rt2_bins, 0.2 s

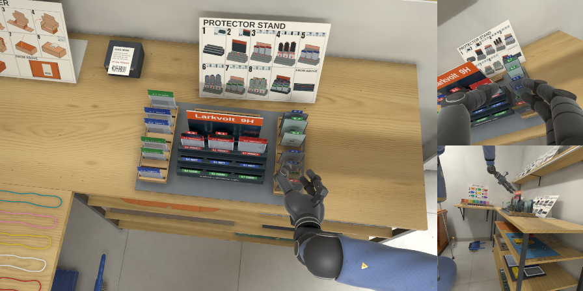R 759 -314 1111, 84 -11 -54, -38 -82 -42, 44, tips 0 -34 176, 15 32 178, -15 32 178. Base. Camera 447 -66 2200, 36 -3 -93, -10 -100 0

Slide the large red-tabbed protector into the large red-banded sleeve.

0 128 128 125 78 129 150 182 128 128 128 128 128 128 128 128 128 128 128 128
